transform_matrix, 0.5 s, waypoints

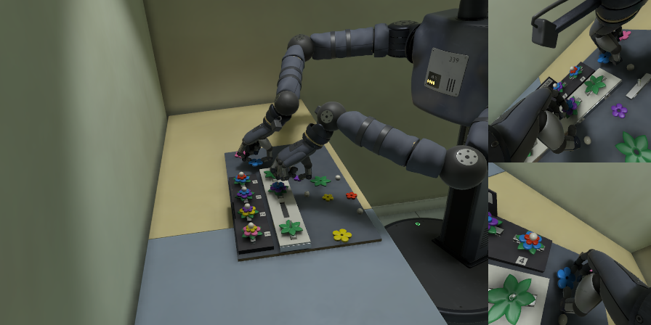R 622 -232 29, 0 0 -100, 82 -58 0, 17, tips 17 24 107, 17 68 108, 6 44 68, -10 41 60, -21 40 55. L 603 -32 59, 0 0 -100, -88 47 0, 19, tips 17 -23 107, 17 -71 108, 6 -43 74, -9 -40 66, -22 -39 60. Camera 1059 810 667, -31 -82 -49, -91 40 -9
right matrix: 0.576 0.817 -0.003 0.622 0.817 -0.576 0.003 -0.232 0.000 -0.004 -1.000 0.029; gripper: 0.017; thumb: 0.017 0.024 0.107; index: 0.017 0.068 0.108; middle: 0.006 0.044 0.068; ring: -0.010 0.041 0.060; little: -0.021 0.040 0.055
left matrix: -0.466 -0.885 0.002 0.603 -0.885 0.466 0.003 -0.032 -0.004 -0.001 -1.000 0.059; gripper: 0.019; thumb: 0.017 -0.023 0.107; index: 0.017 -0.071 0.108; middle: 0.006 -0.043 0.074; ring: -0.009 -0.040 0.066; little: -0.022 -0.039 0.060

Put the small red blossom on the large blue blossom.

right matrix: 0.315 0.949 -0.003 0.615 0.949 -0.315 0.000 -0.175 -0.001 -0.003 -1.000 0.057; gripper: 0.015; thumb: 0.017 0.025 0.106; index: 0.018 0.065 0.106
left matrix: -0.254 -0.967 -0.001 0.515 -0.967 0.254 0.005 0.024 -0.005 0.002 -1.000 0.046; middle: 0.006 -0.043 0.073; ring: -0.009 -0.041 0.065
